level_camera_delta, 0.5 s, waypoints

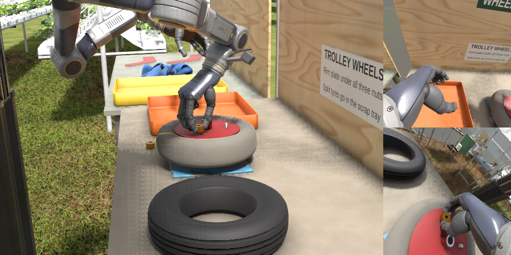R 7 344 1149, 0 100 0, -84 0 -55, 19, tips 14 30 123, 23 64 124, 6 64 124, -10 43 56, -22 42 50. L 6 218 1563, 30 73 -61, -92 6 -38, 63, tips 15 -8 124, 21 -86 125, 4 -86 125, -12 -87 122, -28 -89 109. Base. Camera 457, -1 29 96, 100 3 0

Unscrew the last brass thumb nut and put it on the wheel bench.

R498498500499499501485t501528489i498487496m500487495r500499501l500500500 L500500499500500500501t500500500i500500500m500500500r500499500l500500500 B500500500
